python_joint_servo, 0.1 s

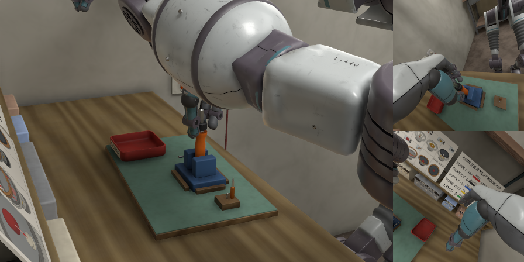R joints 55 136 -24 132 107 -31 29, 535 -450 315, 0 0 -100, 100 0 0, 119, tips 21 -14 152, 30 130 154, 6 130 155. L joints 114 12 -81 103 112 -80 -60, 490 -204 125, -1 0 -100, 86 51 -1, 30, tips 21 -33 153, 34 -83 154, 9 -83 154. Torso joints 292. Camera 963 510 451, -51 -78 -37, -84 54 2
right.servo_j([0.961, 2.366, -0.412, 2.298, 1.863, -0.539, 0.514])
right.gripper.move(0.119)
right.move_thumb(0.021, -0.014, 0.152)
right.move_index(0.030, 0.130, 0.154)
right.move_middle(0.006, 0.130, 0.155)
left.servo_j([1.985, 0.205, -1.417, 1.797, 1.959, -1.390, -1.052])
left.gripper.move(0.030)
left.move_thumb(0.021, -0.033, 0.153)
left.move_index(0.034, -0.083, 0.154)
left.move_middle(0.009, -0.083, 0.154)
torso.move(0.292)

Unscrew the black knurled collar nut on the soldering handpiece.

left.servo_j([1.985, 0.206, -1.417, 1.799, 1.958, -1.388, -1.048])
left.gripper.move(0.025)
left.move_thumb(0.021, -0.037, 0.153)
left.move_index(0.033, -0.081, 0.154)
left.move_middle(0.009, -0.079, 0.154)
